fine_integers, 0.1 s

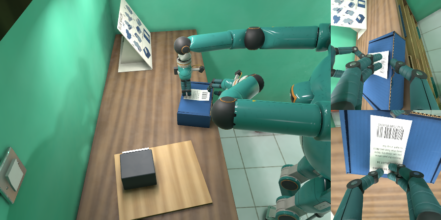R 613 -46 90, -5 -2 -100, -36 93 0, 8, tips 0 -13 145, 12 14 147, -12 11 146. L 493 -75 102, 71 -37 -60, -68 -17 -71, 16, tips 0 17 145, 12 -16 146, -12 -16 147. Base. Camera 284 903 907, 31 -67 -68, -93 -37 -6
61262,-4630,9023,5692,-30331,207,847,0,-1342,14485,1152,1359,14708,-1151,1073,14572,49320,-7518,10172,-18332,18289,-12380,1638,0,1750,14513,1151,-1612,14623,-1151,-1584,14659,0,0,0

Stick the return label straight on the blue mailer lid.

61187,-4823,7805,5630,-30183,266,1717,0,-1551,14690,1151,1349,14713,-1151,2320,15076,49514,-7516,10083,-18349,18293,-12368,1652,0,1806,14510,1152,-1579,14616,-1151,-1626,14654,9,-9,-1
